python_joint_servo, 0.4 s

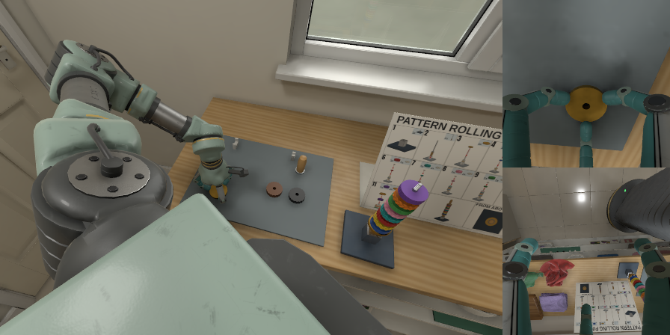R joints -13 128 21 106 -85 102 84, 385 -400 465, 0 0 -100, 0 100 0, 142, tips 0 -82 147, 71 41 147, -71 41 147. L joints 63 81 -111 115 -135 58 -81, 276 445 16, 0 0 -100, -36 -93 0, 50, tips 0 33 135, 28 -17 135, -28 -16 135. Torso joints 446. Base. Head 48 52. Camera 73 56 694, 40 45 -79, 74 -67 0
right.servo_j([-0.227, 2.232, 0.369, 1.846, -1.480, 1.772, 1.466])
right.gripper.move(0.142)
right.move_thumb(0.000, -0.082, 0.147)
right.move_index(0.071, 0.041, 0.147)
right.move_middle(-0.071, 0.041, 0.147)
left.servo_j([1.103, 1.410, -1.944, 2.005, -2.361, 1.018, -1.406])
left.gripper.move(0.050)
left.move_thumb(0.000, 0.033, 0.135)
left.move_index(0.028, -0.017, 0.135)
left.move_middle(-0.028, -0.016, 0.135)
torso.move(0.446)
base.move(0.000, 0.000, 0.000)
head.move(0.839, 0.916)

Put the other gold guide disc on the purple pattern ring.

right.servo_j([-0.228, 2.233, 0.369, 1.845, -1.480, 1.772, 1.466])
left.servo_j([1.112, 1.421, -1.941, 2.019, -2.361, 1.032, -1.415])
left.gripper.move(0.034)
left.move_thumb(0.000, 0.031, 0.135)
left.move_index(0.024, -0.013, 0.133)
left.move_middle(-0.024, -0.013, 0.133)
